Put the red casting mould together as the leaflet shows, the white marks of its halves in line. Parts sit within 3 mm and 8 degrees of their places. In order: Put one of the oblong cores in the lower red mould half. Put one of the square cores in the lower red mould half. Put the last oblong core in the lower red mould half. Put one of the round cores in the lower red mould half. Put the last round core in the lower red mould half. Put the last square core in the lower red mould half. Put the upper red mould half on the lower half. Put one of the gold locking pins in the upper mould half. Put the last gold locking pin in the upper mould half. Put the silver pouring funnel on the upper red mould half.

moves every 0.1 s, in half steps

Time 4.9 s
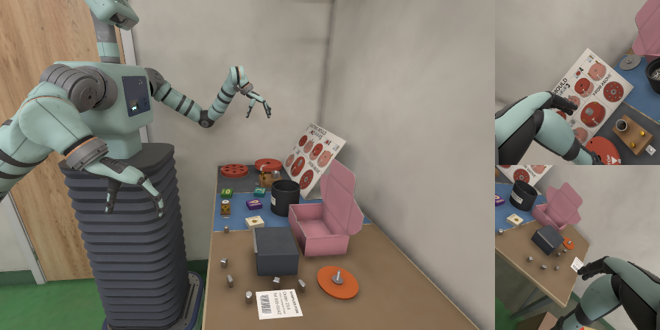C520 R446557348500600500600500499081t513490603i518589604m503590605e361551357 L514540521500600500400500501081t513510603i518411604m503411605e448549551

R497496502 L497496502
B500499504
B499495515
L499498503 B497490529
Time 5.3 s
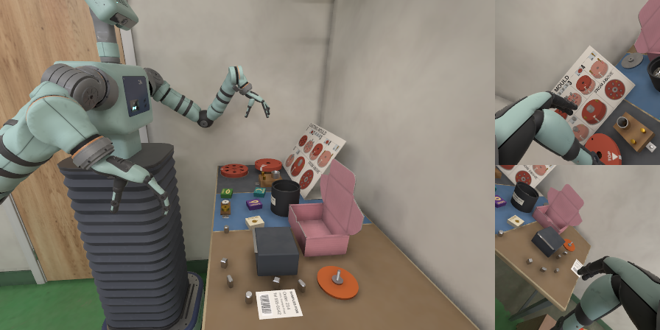C520 R449557349500600500600500502081t513490603i518589604m503590605e363551356 L512540525500600500400500498081t513510603i518411604m503411605e447548551

B496485543
B496482554
B496479562
B495476568
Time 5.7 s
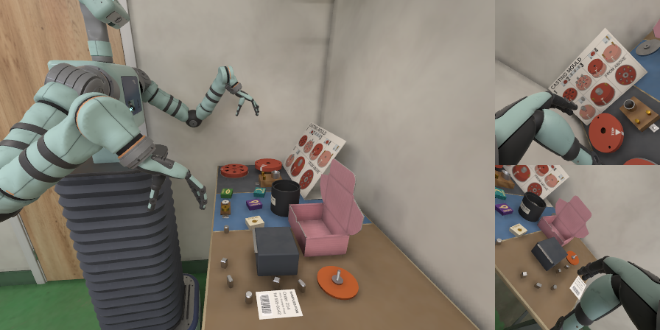C520 R468557353500600500598500520081t513490603i518589604m503590605e380551346 L499540537500600500402500481081t513510603i518411604m503411605e432548553

B495475571
B496476570
L498498501 B496478566
R500496504 B496480559
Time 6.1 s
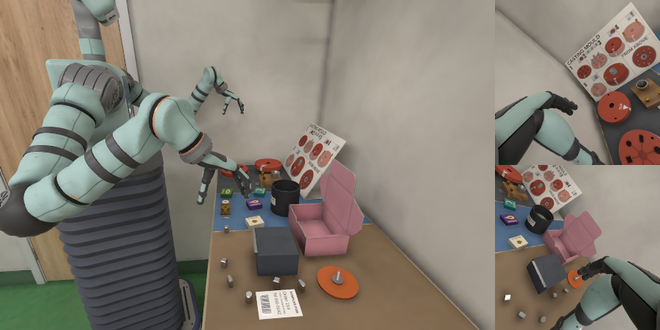C520 R488558362500600500593500538081t513490603i518589604m503590605e406551338 L484540548500600500407500463081t513510603i518411604m503411605e412548551

B496484549
B497488537
B498492524
hold
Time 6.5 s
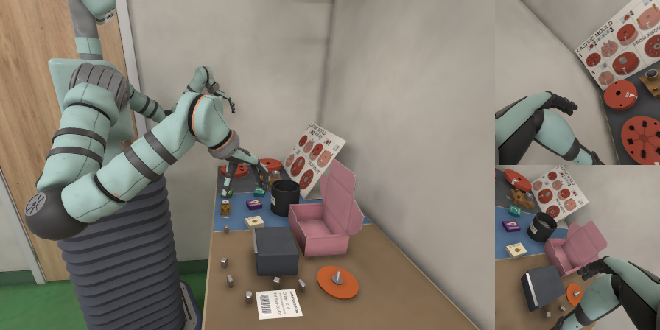C520 R499557370500600500587500549081t513490603i518589604m503590605e421551336 L472540554500600500413500451081t513510603i518411604m503411605e401549548

hold
hold
hold
hold
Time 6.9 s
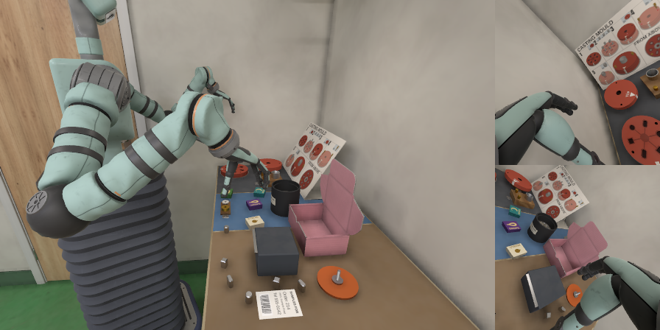C520 R499557370500600500587500549081t513490603i518589604m503590605e421551336 L472540555500600500413500452081t513510603i518411604m503411605e401549548

hold
R497502499e493484483 L497502499
R497514499e481456458 L497516502e489506522
R497530502e478448448 L497532502e481512540
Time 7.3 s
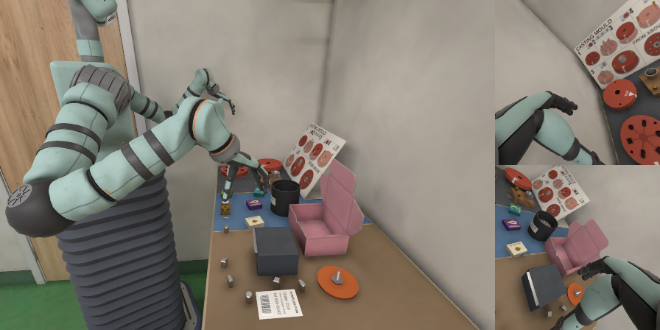C520 R499561369499600500587501548081t513490603i518589604m503590605e419546332 L473543554500600500412500452081t513510603i518411604m503411605e400549550

R495542503e483458457 L497544502e478516547
R497548502e488472470 L497550502e476516548
R498540501500500500500e494486481 L498540504e482508545
R498534501e497492486 L498534501e483500547
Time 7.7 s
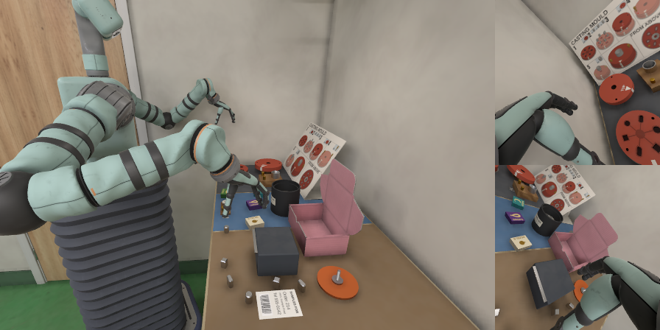C520 R499571370499600500587501549081t513490603i518589604m503590605e416540325 L473554554500600500412500452081t513510603i518411604m503410605e395553560

R498528501e498490488 L497528499e482488549
R498496508e500512504 L498500505
Re504538511 L497510506
hold
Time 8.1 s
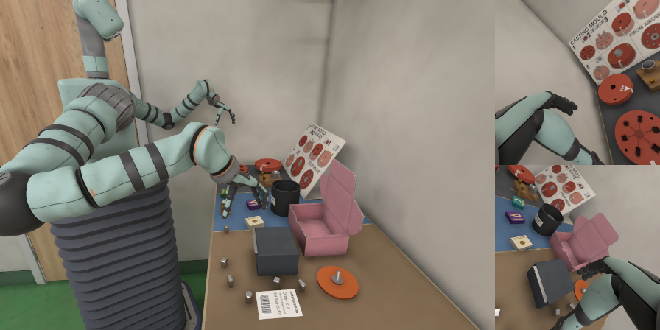C520 R499571370499600500587501549081t513490603i518589604m503590605e416539324 L473554554500600500413500452081t513510603i518411604m503410605e394553561

hold
hold
L505492493
L512482481500502500500
L520470470500504500500
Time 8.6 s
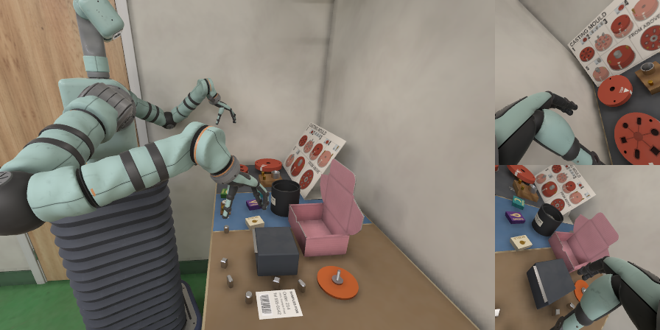C520 R499571370499600500587501549081t513490603i518589604m503590605e416539324 L474552552500600500412500452081t513510603i518411604m503410605e397552560

L527458459500506500500
L536448445500510500500
L543442439500512500500
L546438435499514498500
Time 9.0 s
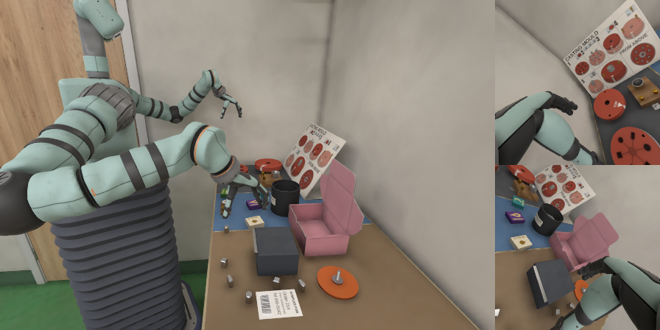C520 R499571370499600500587501548081t513490603i518589604m503590605e416539324 L483542541499600501409499458081t513510603i518411604m503410605e408543556

L547436432499514498500e562452460
L547436432499514498500e561450454
L546436435499514498500e558446451
L546436435499514498500
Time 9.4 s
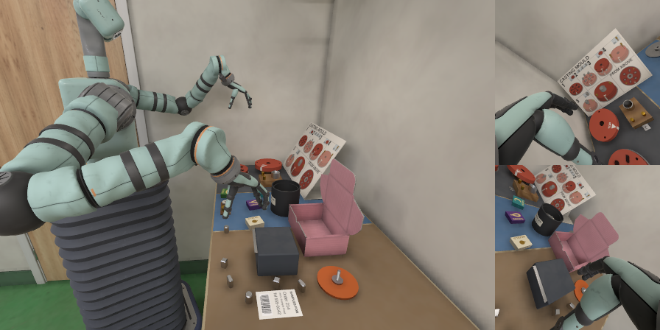C520 R499571370499600500587501549081t513490603i518589604m503590605e416539324 L493530528499600500406499467081t513510603i518411604m503410605e422531547

L545436433499512498500
L545438433499512498500
L544438436501514497500
L540442441501512497500
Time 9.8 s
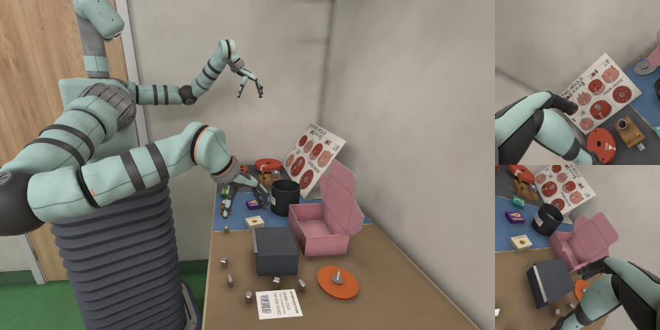C520 R499571370499600500587501549081t513490603i518589604m503590605e416539324 L504516512499600500403499477081t513510603i518411604m503410605e432516534

L537450447499510498500e518434451
L529456458499508498500e512440456
L522464469e508452461
L515474478501502497500e506466467
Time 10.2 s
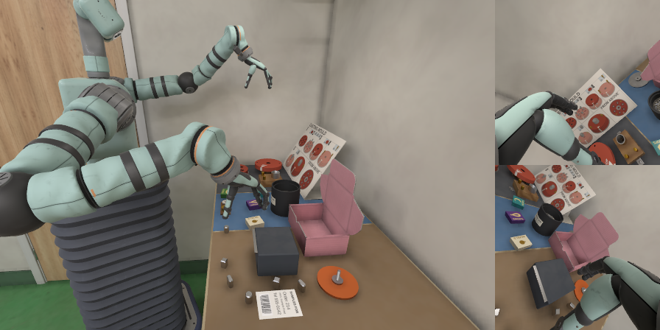C520 R499571370499600500587501549081t513490603i518589604m503590605e416539324 L513505500499600500401499484081t513510603i518411604m503410605e435503524

L510482485
L503490494
L497494499499500498500
L497496502
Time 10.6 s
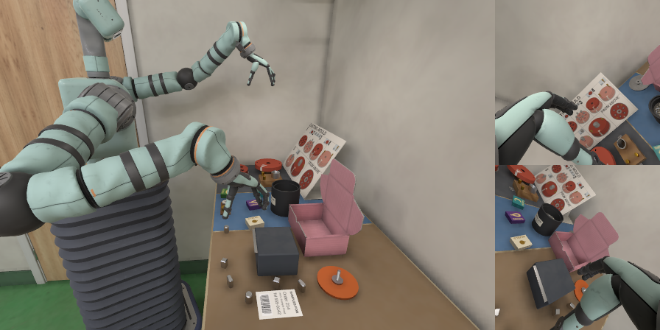C520 R499571370499600500587501549081t513490603i518589604m503590605e416539324 L515503498499600501401499484081t513510603i518411604m503410605e435500520

hold
R498498501 L497498502
R497508499e502480492 L497508502e503514498
R496524500e500472488 L498526501e506534499
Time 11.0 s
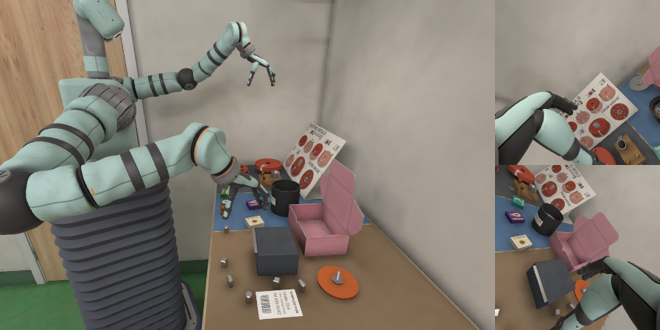C520 R499572370499600500587501549081t513490603i518589604m503590605e416537323 L515504498500600500401500484081t513510603i518411604m503410605e435501520

R497536502e502484492 L498540501e509548500
R499536503e503492494 L497536502e509548500
R498530501e502500496 L497530502e509542500
R496512500e501494497 L495510498e505520497
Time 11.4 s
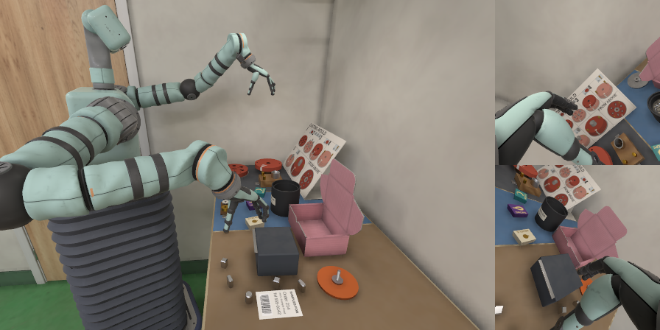C520 R499581370499600500587501549081t513490603i518589604m503590605e416535322 L516513498500600500401500484081t513510603i518411604m503410605e437512521

R496498500e502490499
hold
hold
hold
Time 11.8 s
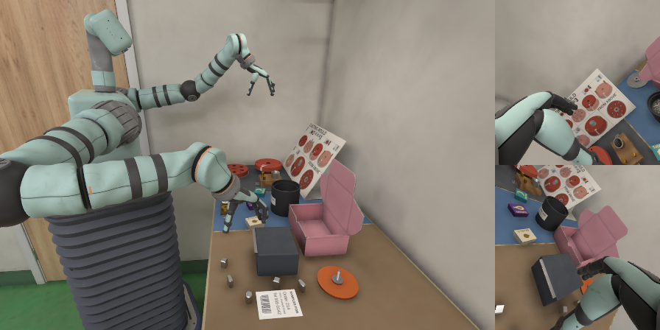C520 R499581370499600500587501549081t513490603i518589604m503590605e416534322 L515513498500600500401500484081t513510603i518411604m503410605e438512521

hold
Rm500498500 L497498502
Ri498500500m500483498
Ri496500500m500460486
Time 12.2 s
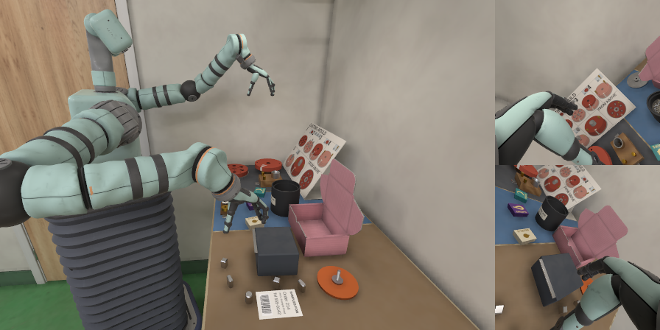C520 R499581370499600500587501549081t513490603i518589604m503586605e416534322 L515513498500600500401500484081t513510603i518411604m503410605e437512521

Ri495500500m501452466
Rm502464461
Rm502484470 L497498502
hold
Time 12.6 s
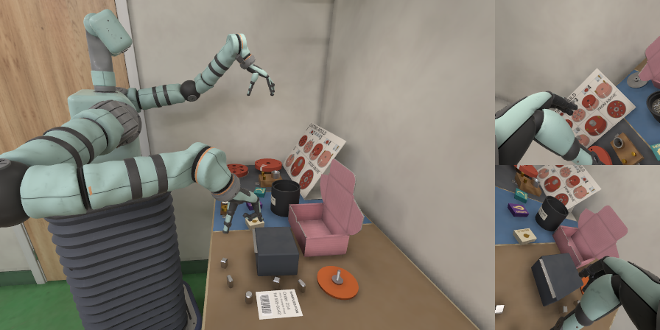C520 R499581370499600500587501549060t513490603i513587604m505537567e416534322 L515513498500600500401500484081t513510603i518411604m503410605e437512521

Rm500499495
Rt500501500i500499500
R496500500t500506501i500493501
R492506498t500512501i500488501e495518503
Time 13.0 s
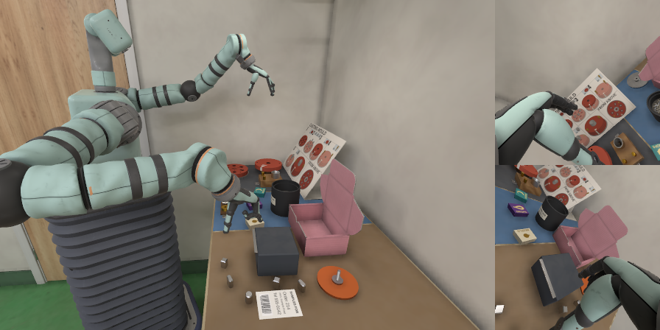C520 R499582370499600500587501549056t513491604i513584606m505536563e416534322 L515513498500600500401500484081t513510603i518411604m503410605e437512521

R488514495t500515501i500490500e487536505
R486524492t500513500e483542507
R483532491t500512500i500494499
R480538488t500513500i500491500
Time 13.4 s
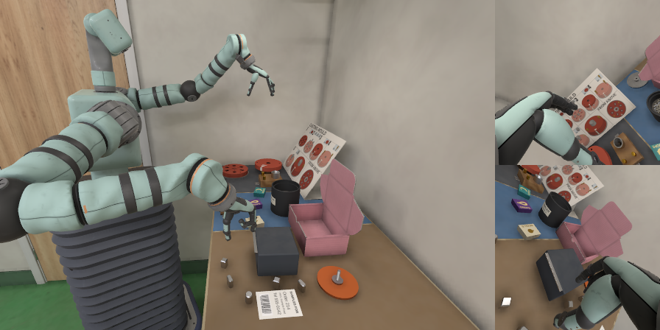C520 R497587368499600500587501549035t513507604i513573606m505536563e412542323 L515513498500600500401500484081t513510603i518411604m503410605e437512521

R478544485t500513500i500489500
R476550482t500510500i500489500
R479550482499502498500t500502500i500497500
R480546486t500509498i501487497m500500499
